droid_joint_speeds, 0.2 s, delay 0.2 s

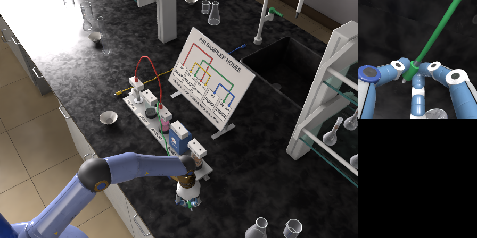R joints -26 47 -8 78 3 51 7, 603 189 900, 9 -3 -100, 98 21 8, 9, tips 0 -19 148, 7 6 146, -7 6 148. Torso joints 541. Base. Camera 443 -447 2152, 12 64 -76, 98 -18 0

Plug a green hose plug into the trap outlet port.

[0.10, -0.58, -0.10, 0.91, 0.07, -0.81, 0.07, 0.92, 0.000, 0.000, 0.000, 0.000, 0.000, 0.000, 0.000, 0.000, 0.000, 0.000, 0.000, 0.000, 0.00]
